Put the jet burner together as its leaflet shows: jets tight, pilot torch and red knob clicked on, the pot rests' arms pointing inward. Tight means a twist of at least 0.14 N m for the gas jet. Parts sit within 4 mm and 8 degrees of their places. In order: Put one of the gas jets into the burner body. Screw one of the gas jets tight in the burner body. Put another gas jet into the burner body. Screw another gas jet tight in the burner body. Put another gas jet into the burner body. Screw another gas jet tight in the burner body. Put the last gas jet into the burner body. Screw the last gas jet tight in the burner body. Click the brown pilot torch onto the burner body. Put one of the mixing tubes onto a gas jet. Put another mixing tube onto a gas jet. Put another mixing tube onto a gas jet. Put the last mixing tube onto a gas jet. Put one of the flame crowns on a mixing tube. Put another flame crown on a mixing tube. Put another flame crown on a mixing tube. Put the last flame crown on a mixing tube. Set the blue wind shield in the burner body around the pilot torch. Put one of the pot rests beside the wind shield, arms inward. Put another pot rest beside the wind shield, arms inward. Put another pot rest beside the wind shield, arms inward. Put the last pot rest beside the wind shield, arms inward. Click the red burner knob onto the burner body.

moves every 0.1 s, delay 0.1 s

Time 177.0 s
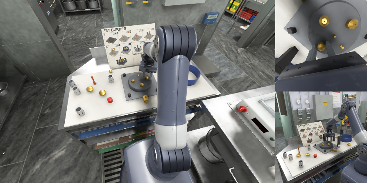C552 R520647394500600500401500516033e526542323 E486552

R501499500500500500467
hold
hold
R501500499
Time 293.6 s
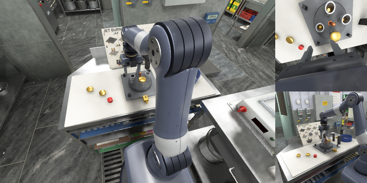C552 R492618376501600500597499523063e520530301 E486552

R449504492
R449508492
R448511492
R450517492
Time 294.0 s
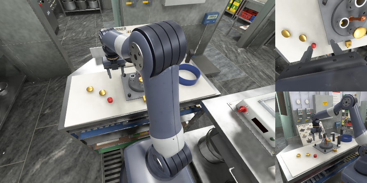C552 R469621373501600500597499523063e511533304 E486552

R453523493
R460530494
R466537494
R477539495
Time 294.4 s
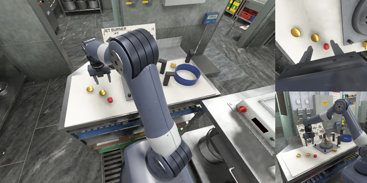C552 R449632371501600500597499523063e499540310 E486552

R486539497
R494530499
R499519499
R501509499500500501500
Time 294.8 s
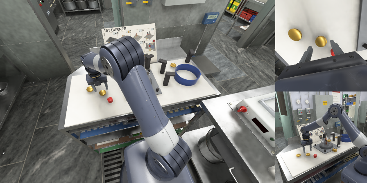C552 R443647370501600500597499523063e492546314 E486552

hold
hold
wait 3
R502499500
hold
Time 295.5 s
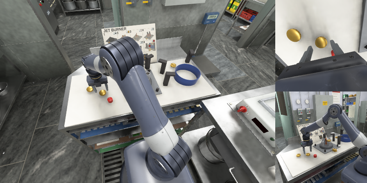C552 R443649370500600500597500523063e491547315 E486552

hold
R501504500
R501510500
R501515500
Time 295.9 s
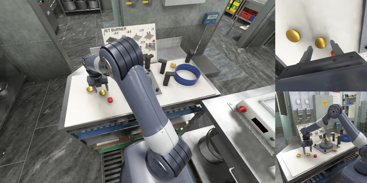C552 R444651370500600500597500523063e491547316 E486552

R501515499
R501512499
R501508499
hold
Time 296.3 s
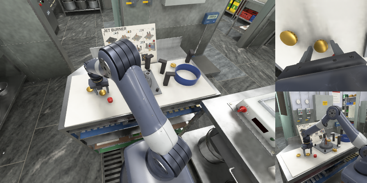C552 R444657370500600500597500523063e489550317 E486552

hold
R501499500500500500460
R501499500500500500460
R501499500500500500460
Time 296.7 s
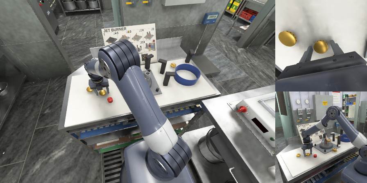C552 R444657370500600500597500523058e489550318 E486552

R501499499500500500460
R502500499500500500460
R502500499500500500490
R502500499500500500490
R502500499500500500490
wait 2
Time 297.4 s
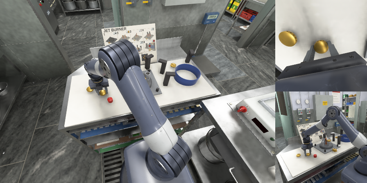C552 R444657370500600500597500523044e489550318 E486552

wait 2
R502492500
R503482500
R507467503
R514457507
R524456513
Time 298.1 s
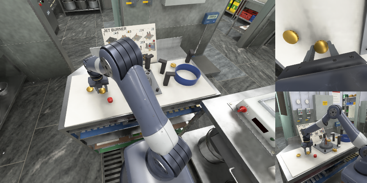C552 R445650371500600500597500523044e492547316 E486552

R533461518
R540470522
R543478524
R545484526
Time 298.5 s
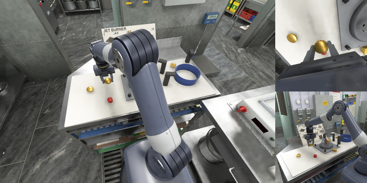C552 R458634378500600500597500523044e501541314 E486552

R546489526
R548493526
R549495526
R548498526
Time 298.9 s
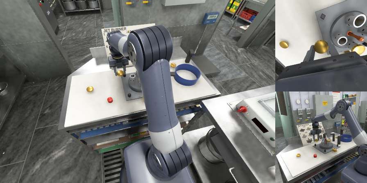C552 R478629389500600499597500523044e510540317 E486552

R546499525
R542501523
R535502520
R524504513
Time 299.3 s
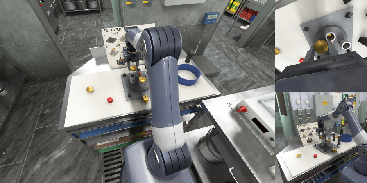C552 R498629400500600499597500523044e517543323 E486552

R513505506
R504502502
R501500500
hold
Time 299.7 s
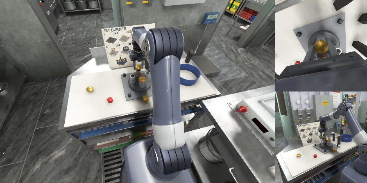C552 R505631404500600499597500523044e520544326 E486552

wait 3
R500498498
hold
hold
R500499499
hold
hold
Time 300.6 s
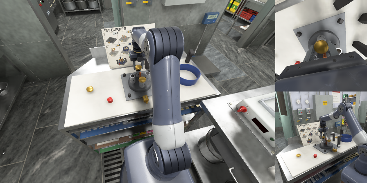C552 R505631404500600499597500523044e520544326 E486552

hold
R500500499
R500502500
R500504500
R501504499
R501504498
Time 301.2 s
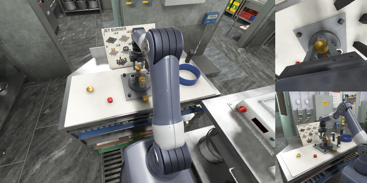C552 R504633404500600499597500523044e520545326 E486552

R501504499
R500504499
R500503499
hold
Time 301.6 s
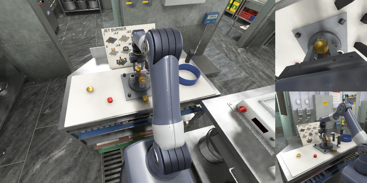C552 R504635404500600499597500523044e519545327 E486552

R501501499
hold
hold
R501499499
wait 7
R500499499500500500510
R500499499500500500509
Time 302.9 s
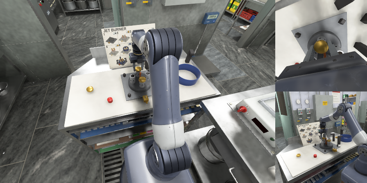C552 R505635404500600499597500523044e519545327 E486552

hold
hold
R501498499
R501493499
R500484499
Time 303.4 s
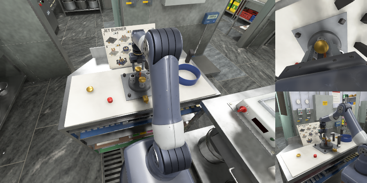C552 R504635404501600499597500523053e519545327 E486552

R496470498
R489462496500499501509
R475468490500496501500
R461480486500493500500
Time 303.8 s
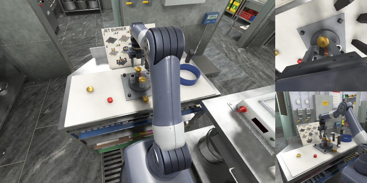C552 R502623403500600499597500524054e519543324 E486552

R452489484500491499500
R452496483500490500500
R451499483500489501500
R452500483500489501500
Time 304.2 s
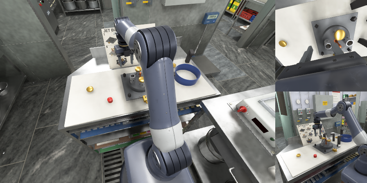C552 R483618397501600500593500536062e512542320 E486552

R452501484500489500500
R451502483500488500500
R452504483500487500500
R452506483500488501500
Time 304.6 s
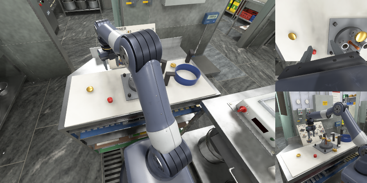C552 R461619391501600500586500551062e502544319 E486552

R453510484500488501500
R454513484500488501500
R456518485500490501500
R459524486500490500500
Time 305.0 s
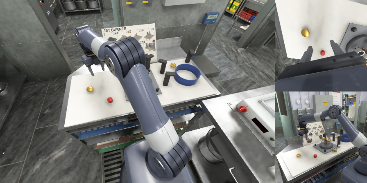C552 R439623384501600500575500567062e491550319 E486552

R464532487500491500500
R471537489500494501500
R482538493500497501500
R490535496
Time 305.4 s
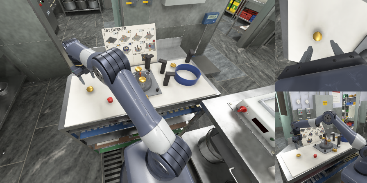C552 R423637379501600499566500576062e481559321 E486552

R496525498
R500514499
R501505499
R501501499
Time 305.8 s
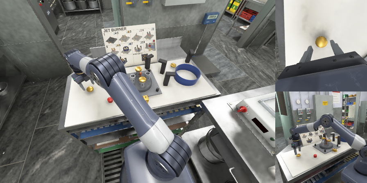C552 R420648378501600499565500576062e477563322 E486552

hold
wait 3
R502499500
hold
hold
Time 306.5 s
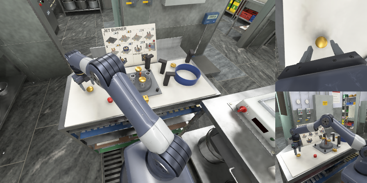C552 R420649378500600499565500576062e477564322 E486552

hold
R501504500
R501510500
R501514500
R501514499
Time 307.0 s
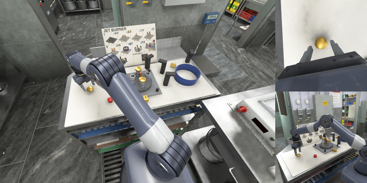C552 R420651378500600499565500576062e477565323 E486552

R502512499
R501508499
R501504499
hold
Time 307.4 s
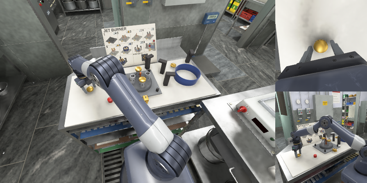C552 R420657378500600499565500576062e476566324 E486552

hold
R501498500500500500460
R501498500500500500460
R501499500500500500460
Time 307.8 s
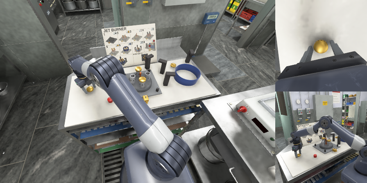C552 R420657378500600499565500576056e476567324 E486552

R501499499500500500460
R501499499500500500460
R501499499500500500490
R501499499500500500490
R501499499501500500490
hold
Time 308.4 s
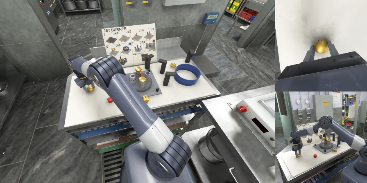C552 R420657378501600499565500576045e476567324 E486552

hold
hold
hold
R502492499
R503483500
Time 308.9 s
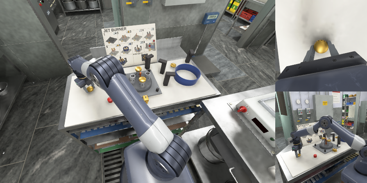C552 R420657378501600500565499576045e476566323 E486552

R508469501
R514459502
R524457503
R533462504
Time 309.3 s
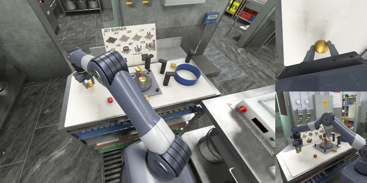C552 R424643379500600500565500576045e480561321 E486552

R540470505
R545476506
R548482507
R549487507
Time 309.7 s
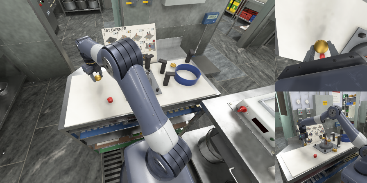C552 R442632381500600500565500576045e491549318 E486552

R551491507
R551494506
R550496506
R551498507500500500500
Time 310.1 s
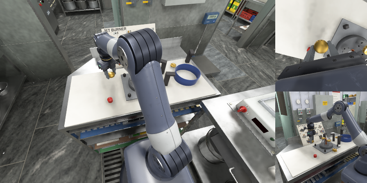C552 R464629384500600500565500576045e503542316 E486552

R551499507
R549500507
R545501506
R538502505
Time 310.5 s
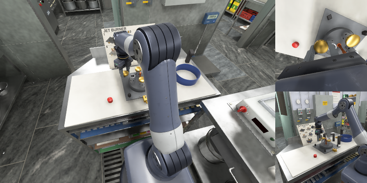C552 R485629387500600500565500576045e512538315 E486552

R527503503
R515504501
R506502500
hold
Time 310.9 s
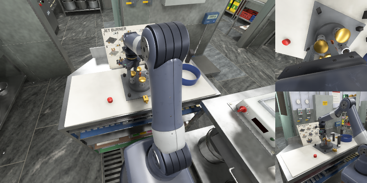C552 R495631388500600499565500576045e517537315 E486552

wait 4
R500499499
hold
hold
hold
R500500500
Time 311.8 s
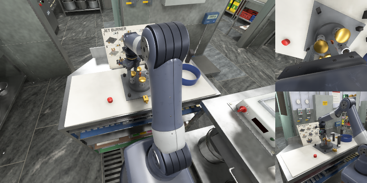C552 R495631388500600500565500576045e517537315 E486552

R501501500
R501502500
R501503499
R501504499
